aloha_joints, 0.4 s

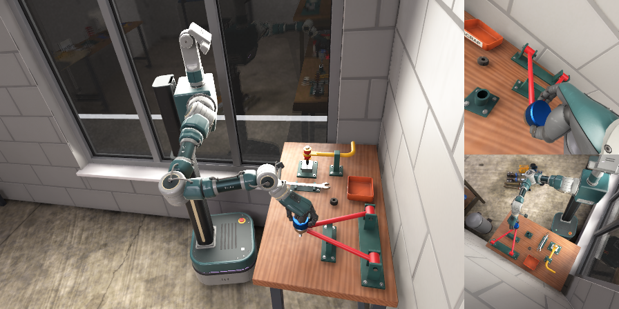R joints -46 66 49 108 61 -61 23, 405 -531 114, 0 0 -100, 94 -35 0, 50, tips 15 14 124, 24 79 126, 6 80 125, -10 43 56, -22 42 51. Torso joints 680. Base. Camera 286 -1335 1010, -8 81 -58, 99 0 -14
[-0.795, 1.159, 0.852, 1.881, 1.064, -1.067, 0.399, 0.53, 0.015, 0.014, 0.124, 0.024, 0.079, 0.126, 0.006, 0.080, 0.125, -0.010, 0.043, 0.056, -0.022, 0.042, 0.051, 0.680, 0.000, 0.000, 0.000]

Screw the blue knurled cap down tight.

[-0.653, 1.373, 0.562, 1.949, 0.745, -1.488, 1.500, 0.37, 0.016, 0.027, 0.123, 0.023, 0.068, 0.124, 0.006, 0.069, 0.123, -0.010, 0.043, 0.056, -0.021, 0.041, 0.051, 0.680, 0.000, 0.000, 0.000]
